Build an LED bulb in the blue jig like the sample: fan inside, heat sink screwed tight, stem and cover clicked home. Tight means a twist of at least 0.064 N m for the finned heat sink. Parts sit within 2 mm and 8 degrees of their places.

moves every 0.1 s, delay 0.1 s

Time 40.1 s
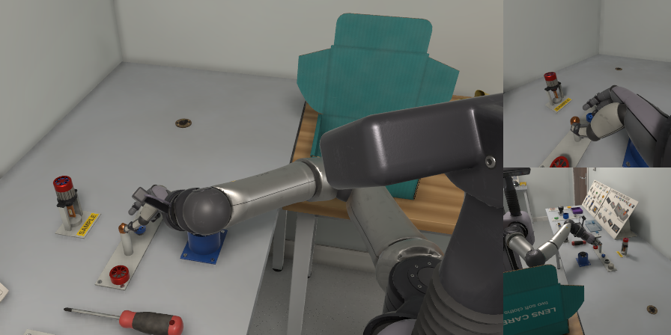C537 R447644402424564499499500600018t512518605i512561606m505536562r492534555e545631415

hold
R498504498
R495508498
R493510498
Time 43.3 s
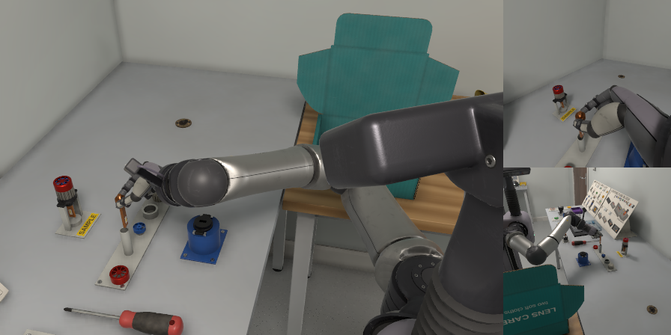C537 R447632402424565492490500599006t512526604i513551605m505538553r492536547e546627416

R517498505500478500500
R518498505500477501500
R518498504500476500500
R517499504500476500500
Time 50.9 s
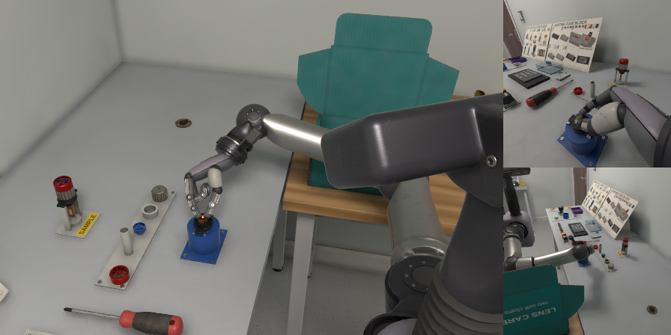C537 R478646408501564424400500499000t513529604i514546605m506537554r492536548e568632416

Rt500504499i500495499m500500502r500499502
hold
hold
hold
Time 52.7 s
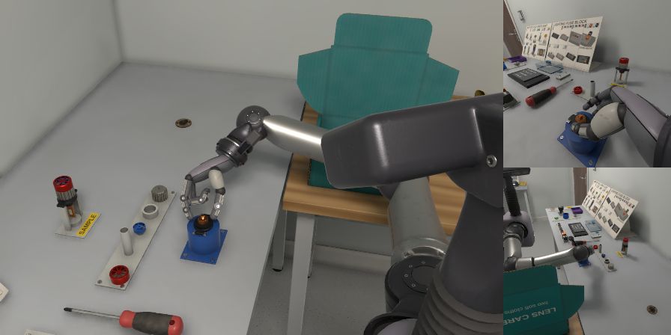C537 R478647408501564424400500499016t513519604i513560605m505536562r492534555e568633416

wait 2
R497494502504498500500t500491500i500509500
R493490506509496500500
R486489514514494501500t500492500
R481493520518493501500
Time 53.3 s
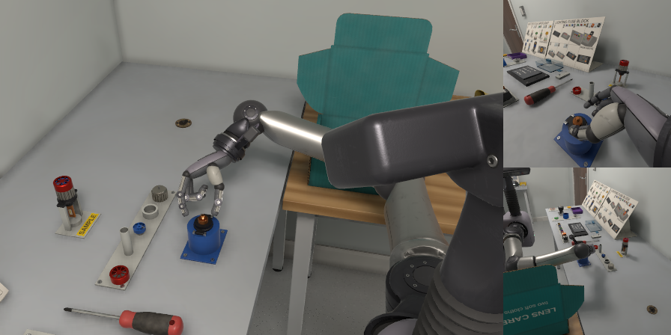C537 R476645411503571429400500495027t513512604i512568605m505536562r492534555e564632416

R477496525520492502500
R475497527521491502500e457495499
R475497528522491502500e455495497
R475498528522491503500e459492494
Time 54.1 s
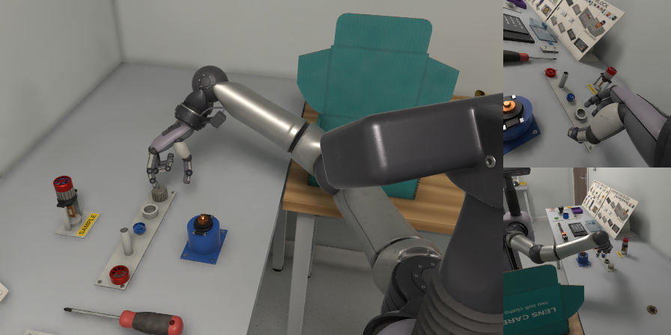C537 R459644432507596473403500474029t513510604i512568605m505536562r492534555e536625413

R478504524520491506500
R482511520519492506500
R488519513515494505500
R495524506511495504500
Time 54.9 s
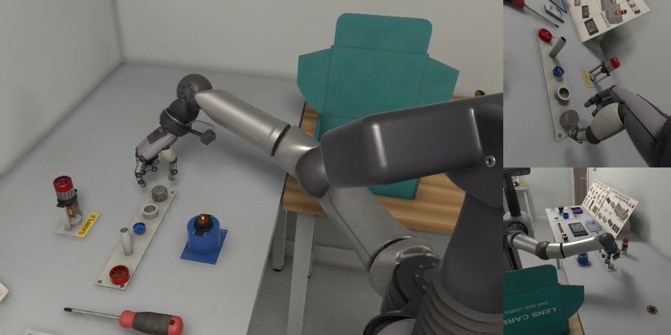C537 R452653441501600500407500463029t513510604i512568605m505536562r492534555e531626411

hold
R501498499
hold
hold
R501497499
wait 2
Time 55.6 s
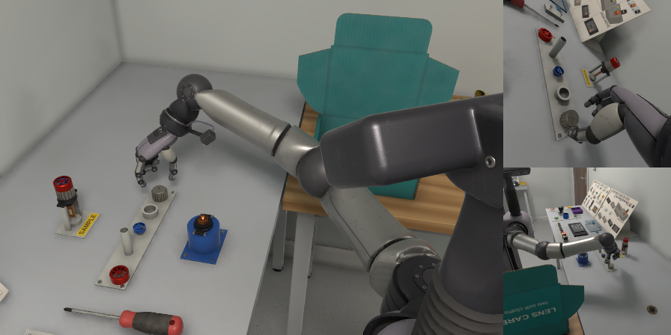C537 R452652441500600500407500463029t513510604i512568605m505536562r492534555e531626411

hold
R500506498
R500514498
R500519498500500501500
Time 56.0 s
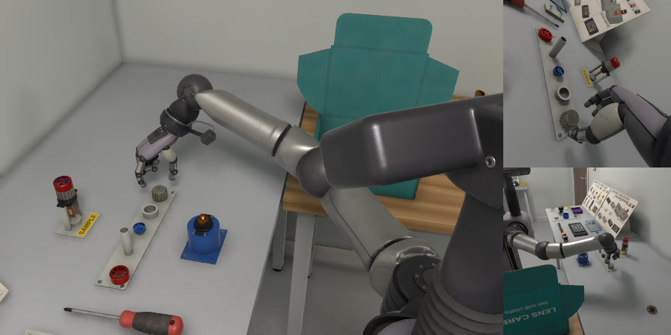C537 R452654440500600500407500463029t513510604i512568605m505536562r492534555e532627412

R500518498e504513503
R501512498
R501506498
hold
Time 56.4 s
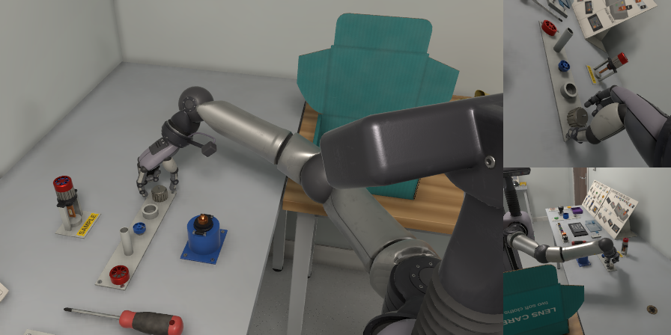C537 R452659440500600500407499463029t513510604i512568605m505536562r492534555e534630412

Rt500505500i500496500
R500499499t500513500i500488500
Ri500488500
Rt500501500i500499500
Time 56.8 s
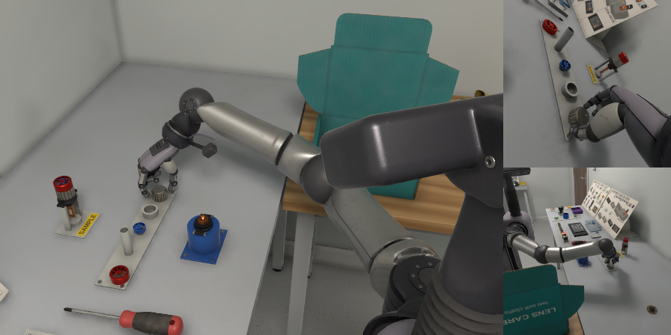C537 R452660440500600500407500463017t513519605i512560605m505536562r492534555e534630412

Rt501504499i501495499m500500499r500500499
Rt501509498i502490498m501500498r500500497
R500498499t501512497i502488497m501500497
R500493499i501489497
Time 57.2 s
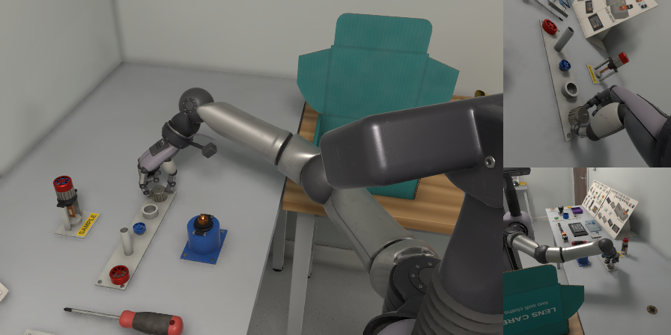C537 R452659440500600500407500463016t513519604i514559605m505536560r492534553e533630412

R500488499t501513497i501488497m500500497r500500498
R500486499r500500498
R501486499m500500497r500500498
R501490499
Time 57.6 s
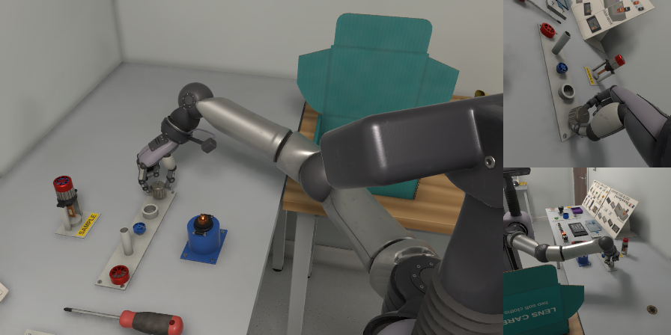C537 R452656440500600500407499463015t513520604i513559605m506536557r492534551e533628412

R501494499m500500497r500500498
hold
hold
Rm500501499r500501498
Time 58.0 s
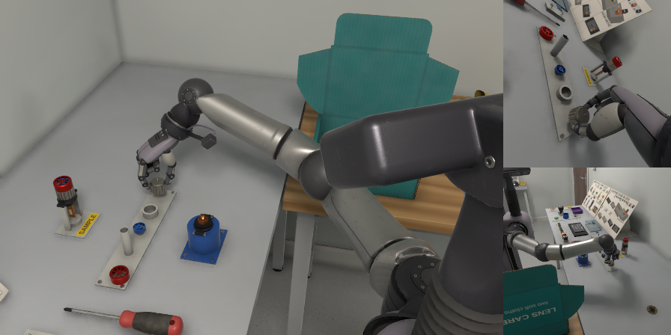C537 R452654440500600500407500463015t513520604i513559605m506537554r492535548e532628412

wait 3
R500500498m500501499r500501499
hold
hold
R500499499
hold
hold
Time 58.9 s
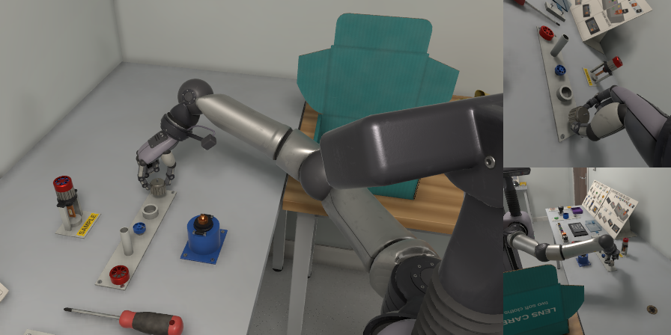C537 R452655440500600500407500463016t513520604i513559605m506538553r492536547e532628412

R501493498500496500500
R502489496500491500500
R506487491500485500500
R510488485501481500500
R514490482500479500500
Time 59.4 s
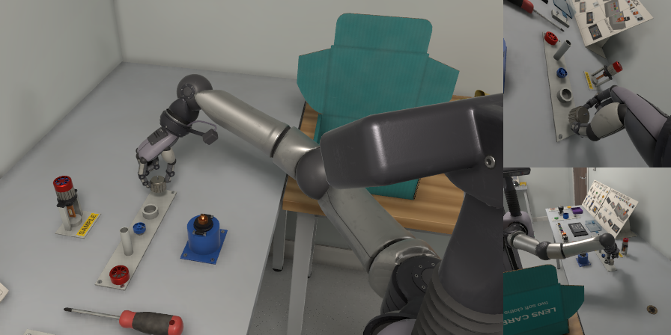C537 R453652439500600500412499452016t513520604i513559605m506538553r492536547e531626411

R515490481500478500500
R515491480500477500500
R515491480500477499500
R515491480500477499500
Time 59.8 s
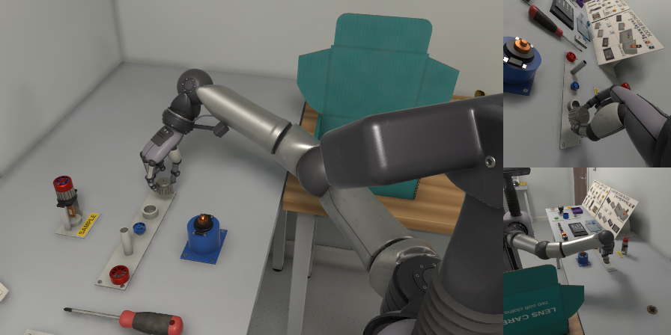C537 R458649433499600500428500431016t513520604i513559605m506538553r492536547e532625411

R515491480500477500500e500502500
R515491480500477500500
R515491480500477500500
R515491480500477500500
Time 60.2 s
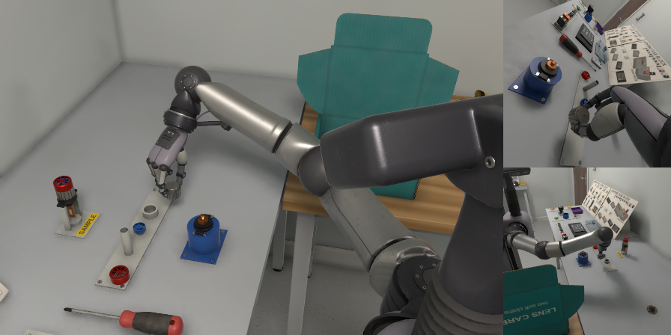C537 R463646426500600500450500414016t513520604i513559605m506538553r492536547e532625412

R515491480500477500500e502494501
R515491480500477499500e503491500
R515491480500477499500e504490500
R515491480500478499500e505490500
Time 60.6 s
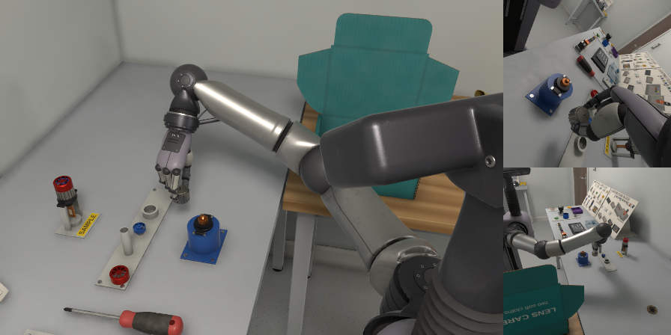C537 R468643419500600500475500403016t513520604i513559605m506538553r492536547e533623412

R515491480500478500500e504490501
R515491480500478500500e506489500
R514491480500477500500e505484499
R514491480500477500500e506479498
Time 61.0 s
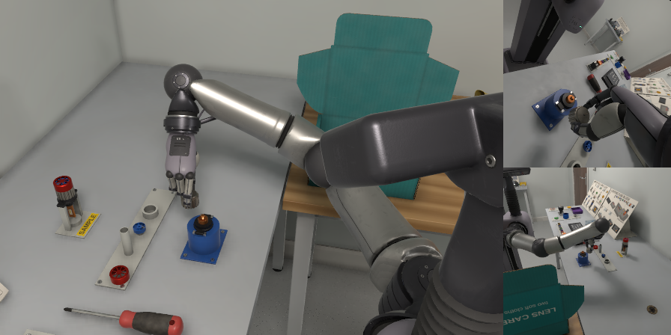C537 R474640412500600501505501400016t513520604i513559605m506538553r492536547e535619412

R514492482500478500500e507477497
R511499486500482499500e504485498
R508506490499487499500e504493499
R504508495e502498500
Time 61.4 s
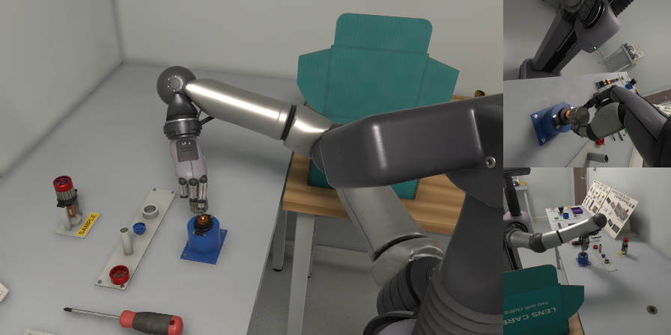C537 R477639407500600501526501404016t513520604i513559605m506538553r492536547e537613411

R501504497500497500500e501500500
R500500498500499500500
hold
hold
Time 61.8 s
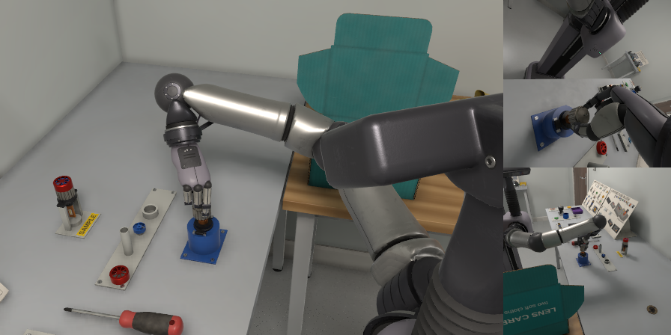C537 R478641407500600500531500405016t513520604i513559605m506538553r492536547e537613411

hold
R501501500
R501502500
R501504500e503497500
R501505499e503496500
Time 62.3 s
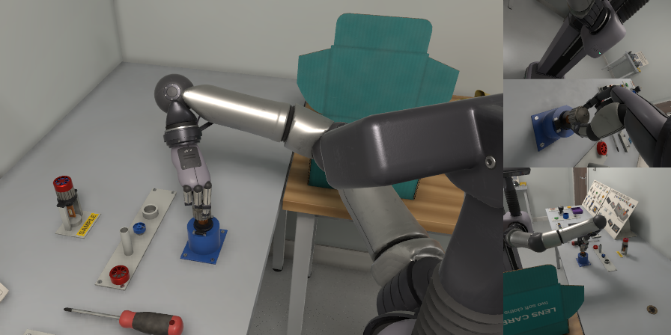C537 R478642407500600500531500405016t513520604i513559605m506538553r492536547e537613411

R500506499e502497500
R500506499e502498500
R500506499e501498500
R500505499e502496499
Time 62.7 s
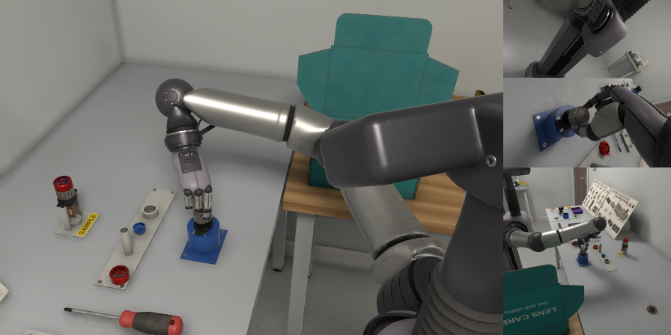C537 R478644407500600500531500405016t513520604i513559605m506538553r492536547e538612411

R500504499e502497499
Re501499500
hold
hold
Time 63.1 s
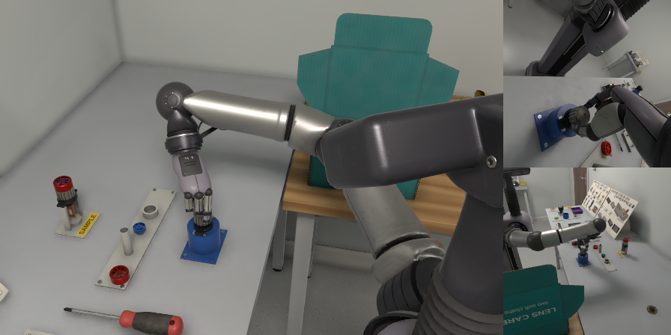C537 R478645407500600500531500405016t513520604i513559605m506538553r492536547e538611411

hold
hold
R500501499500508500500
R500502499500518501500t501513497i501487497
R500502500501536501500
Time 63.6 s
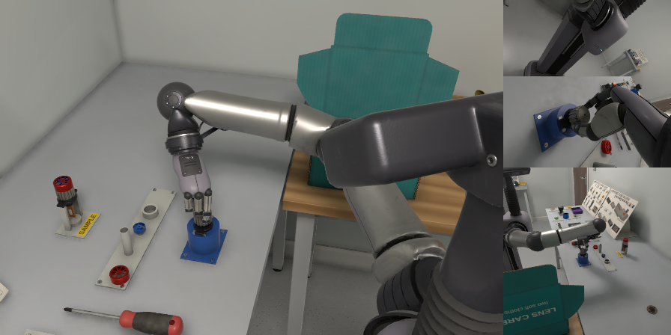C537 R478645407500600500523500403015t513520604i513558605m506538553r492536547e540611412

R500501500501552500500
R500501500500563500500
R500501500499567500500
R500501501499568501500e555516503
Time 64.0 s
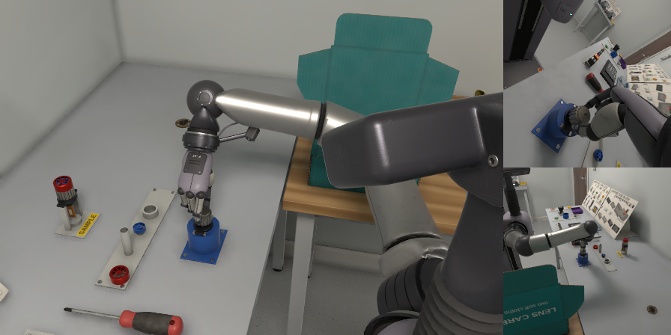C537 R478645407501600501449501414015t513520604i512559605m506538553r492536547e556613414

R500501500499568501500
R500501500499568501500
R500501499499568501500
R500501499500568501500
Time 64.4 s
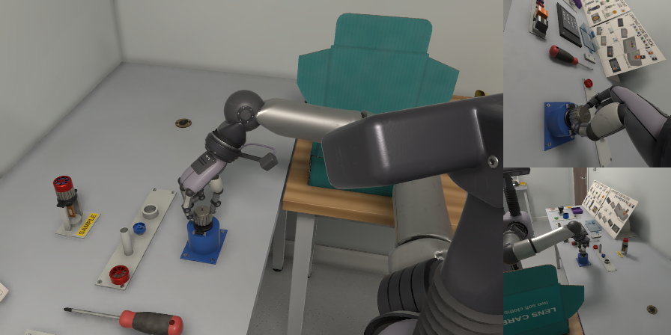C537 R478645407501600501405501468015t513520604i512559605m506538553r492536547e571618414

R501501499500569501500
R501501499500569501500
R500501499500569501500e483483500
R500501499501569501500
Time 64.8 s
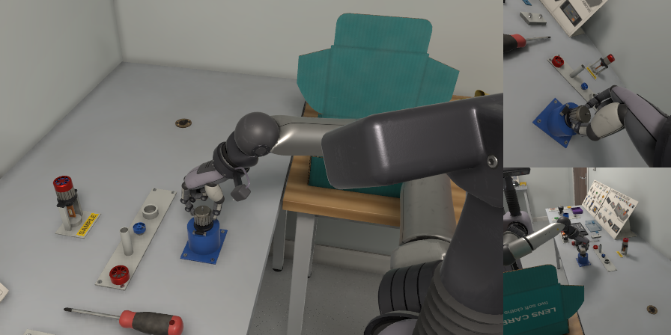C537 R478645407501600499411501546015t513521604i512559605m506538553r492536547e571615413

R500501499501569500500
R501501499501569500500
R500501499501569500500
R500502498501568499500e447459479
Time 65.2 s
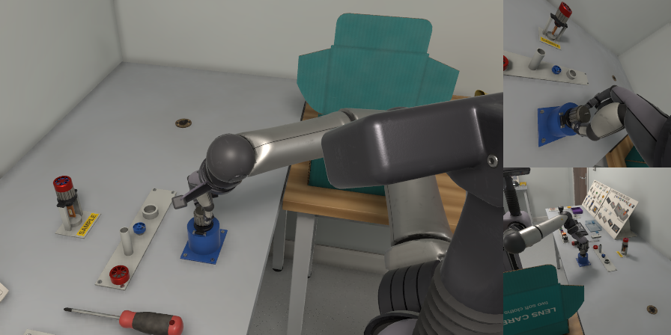C537 R478645407500600498473502596015t513521604i512559605m506538553r492536547e557603411

R500502498501568499500e448453468
R501501498501569499500e450451458
R501501498501569499500e452455452
R501501499501569499500e452464450
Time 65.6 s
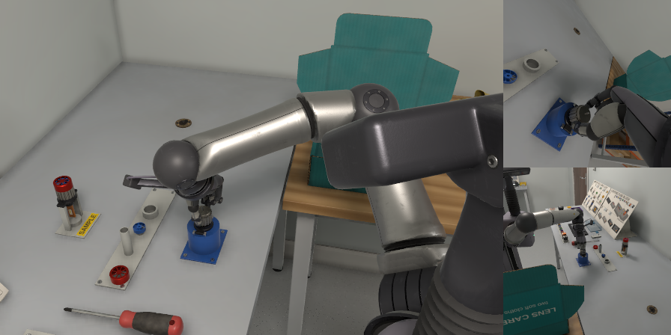C537 R479646407500600498551501586015t514521604i513559605m506538553r492536547e539587399

R500501499501569499500e453474451
R500501499501569500500t499513497e455485454
R500501499501569500500e457495459
R500501499501569500500e461503466
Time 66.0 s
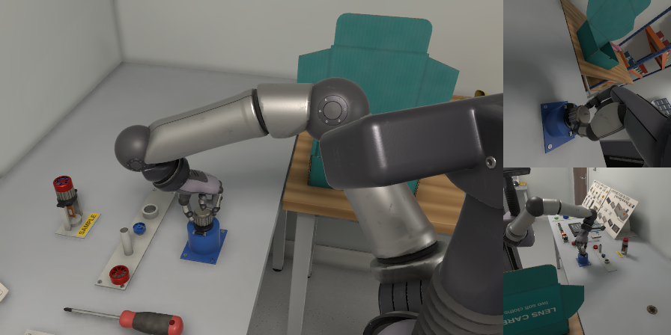C537 R479646407500600499598500522015t513519604i513557605m506538553r492536547e524580383

R499500499501565500500e466508474
R499500498501545500500
R499500498501524500500
hold
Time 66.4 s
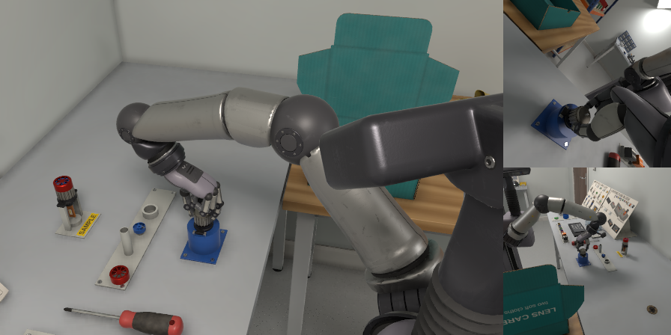C537 R478646407500600500593500463015t512519604i513557605m506538553r492536547e516582376

hold
hold
R500498499500499500500t501511498i501492498e497500496
R501497499500498500500t500504499i500497499e496499493
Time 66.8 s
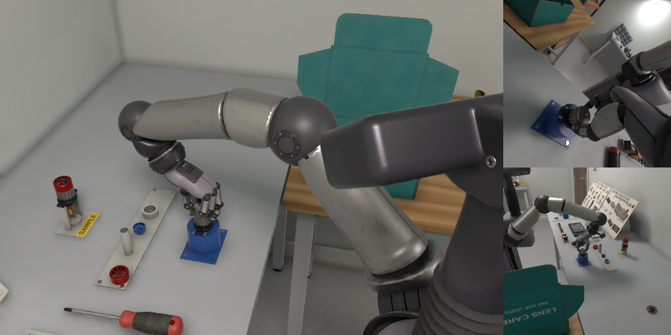C537 R478646407500600500593500462016t512519604i513557605m506538553r492536547e516583376

R501497499500495500500t500499500i500501500e495498489
R501497498500488500500t500498500i500502500e495496485
R501497498500470500500t500497500i500503500
R500498499500451500500t500496500i500504500
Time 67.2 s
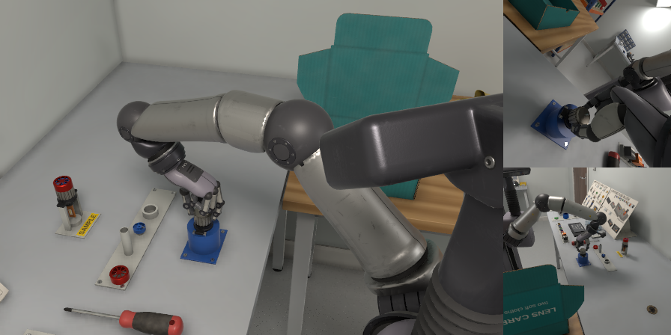C537 R479645407499600500599500484021t512516604i512561605m506538553r492536547e514581371

R500498499500438500500t500494500i500505500m500499504r500499504
R500499499500433500500t501496500i500505500m500498506e524474479
R500499499501432500500m500499507r500499504
R500499499500432500500t501500500m500500505r500499505e539473489
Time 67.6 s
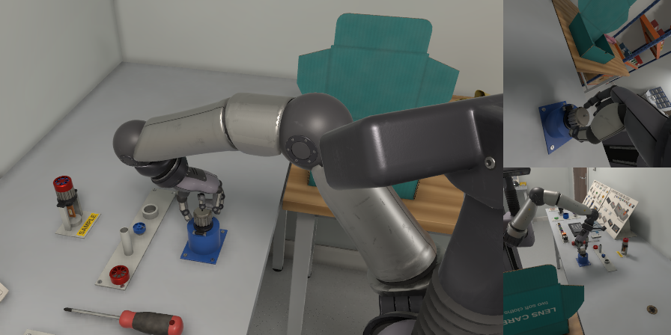C537 R478645407500600499586501550026t512512604i512566605m506536558r492535550e521573364

R500498499500432500500m500500504
R500499499500433500500r500500504e549480503
R499499498501440500500r500500502
R499499498501449500500e543491513
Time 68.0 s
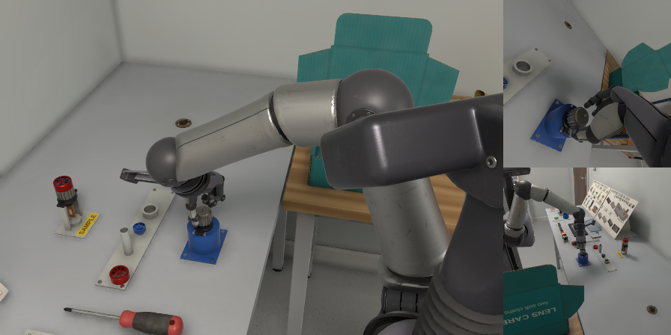C537 R479645407500600499525501597026t513512604i512566605m506536562r492534555e537566363

R499499498500456500500e543498527
R500500499499458500500e551514557
R500500499499459500500e556531577
R499499500500459501500e555547580
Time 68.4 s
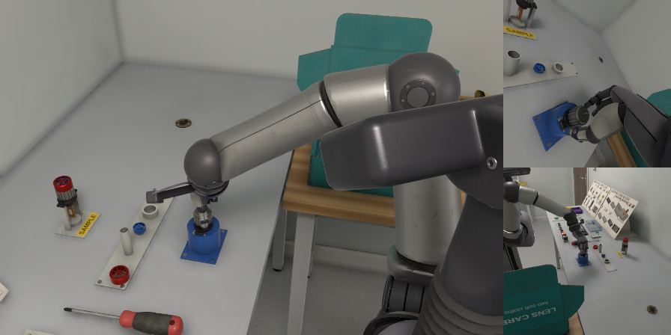C537 R479645407502600499473501596026t513512604i512566605m506536562r492534555e553569379

R498499500500456501500e552560574
R498499499500447501500e550578570
R499500498500439501500e543593562
R500500500500434501500e532593548
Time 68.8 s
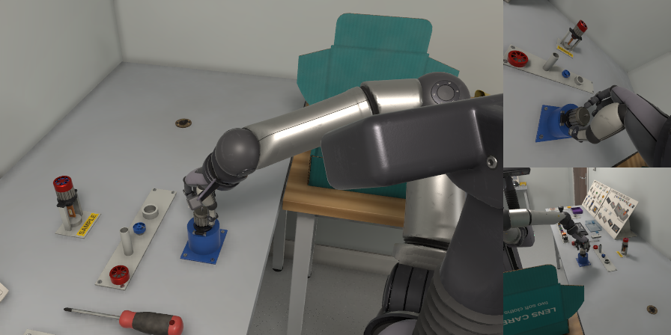C537 R478645406501600499422501563026t513512604i512566605m506536562r492534555e570593404

R500500501500433501500e517579532
R501500501500432501500
R501500501500432501500
R501499500500431501500
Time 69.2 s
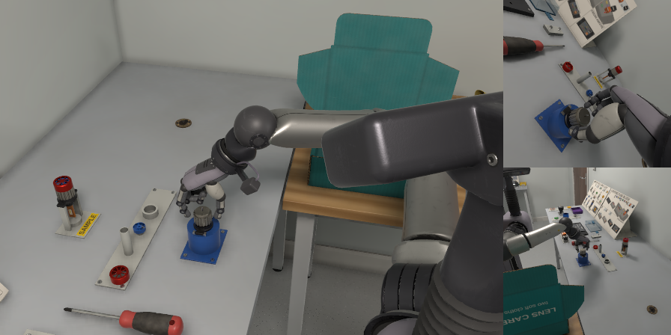C537 R478645407502600500401502488026t513512604i512566605m506536562r492534555e573612412

R499498499500431502500
R499499499500431502500
R499499498499431502500
R499499498499431501500
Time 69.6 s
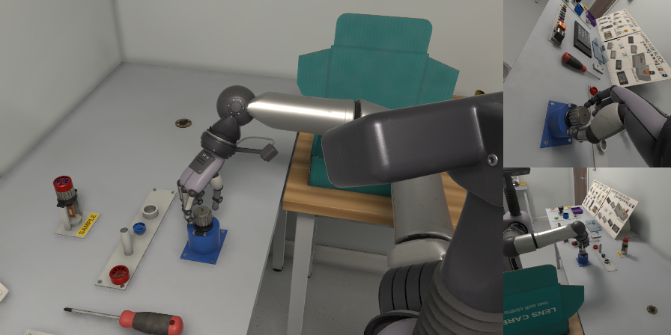C537 R479645407501600501441501419026t513512604i512566605m506536562r492534555e561608413

R499499498499431501500t500508500i500493500e441492494
R499499498500431500500t500504500i500495500
R500499498500442500500t500506500i500495500r500500499
R500499498500463500500t500504500i500496500r499500500
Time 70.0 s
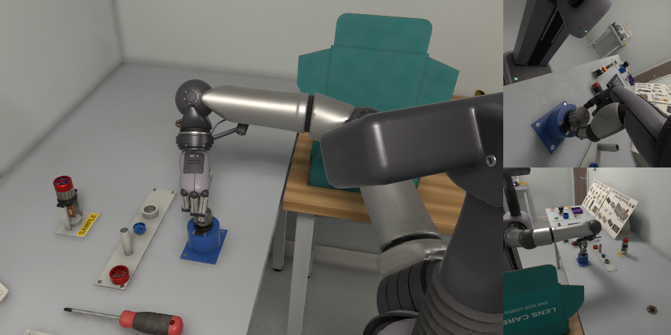C537 R478645407500600500516500401019t513517604i512561605m506536562r492534555e542606410

R501500498500487500500r500500501
R501501499500506500500t500499500i500496500r500500501
R501502499501524500500t500503500i501498500
R500501499501542500500t500510498i501493499m500500498r500500498
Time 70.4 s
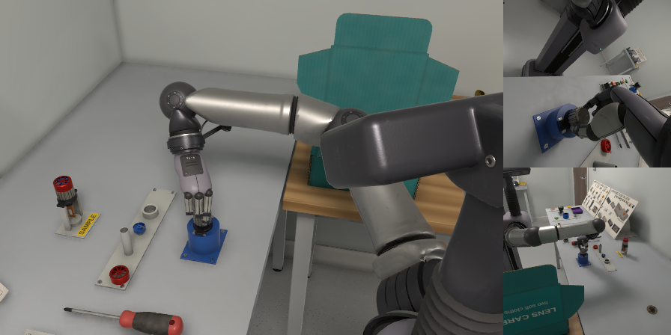C537 R478645407499600500519500402018t513517605i513559605m506536562r492534556e541606410

R500500499500557500500t501515496i502489497m500500497e548508510
R500499499500565500500i501488497r500500497
R500499499499567500500t502514497i502486497m500500497
R500499499500567501500m500500497r500500498
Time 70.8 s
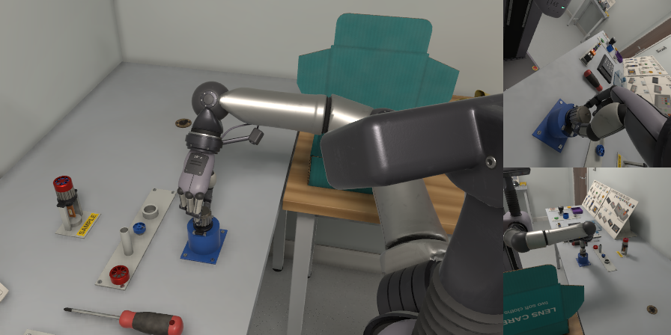C537 R478646407501600501450502414014t512521604i513558605m506536559r492534553e559608413

R500499499500567501500i502486496r500500498
R500500499500568501500i501486496m500500497r500500498e539514498
R499500499500568501500
R499499499500568501500m500500498r500500498e516508499
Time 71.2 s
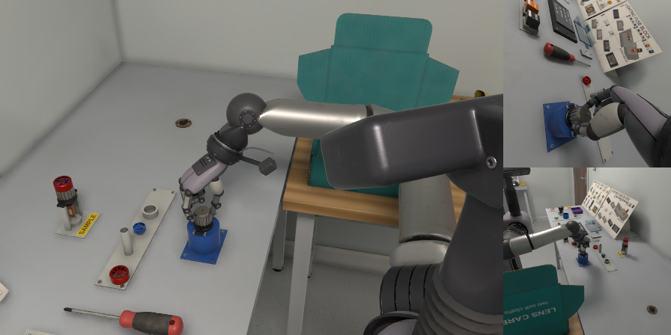C537 R478646407502600500403502477014t512521604i513558605m506536555r492534551e573612412

R499499499501567501500
R500499500501568501500m500501498r500501498
R500499500501568501500
R500499500501568501500e467458489
